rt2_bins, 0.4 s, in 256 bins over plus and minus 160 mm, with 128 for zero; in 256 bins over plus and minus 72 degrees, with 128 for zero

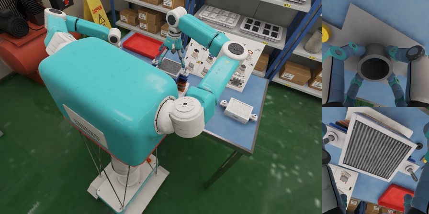R 419 4 244, 0 0 -100, 22 98 0, 126, tips 0 -85 116, 84 0 116, 0 85 116, -84 0 116. L 376 358 33, 0 0 -100, 99 -14 0, 45, tips 0 28 123, 29 0 122, 0 -30 123, -29 0 122. Base. Camera -266 -366 836, 53 31 -79, 57 -82 6

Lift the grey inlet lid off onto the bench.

0 128 128 94 128 128 128 0 128 128 128 128 128 128 128 128 128 128 128 128 128 127 148 128 128 127 129 128 137 128 137 128 128 128 119 128 120 128 128 128 128 128
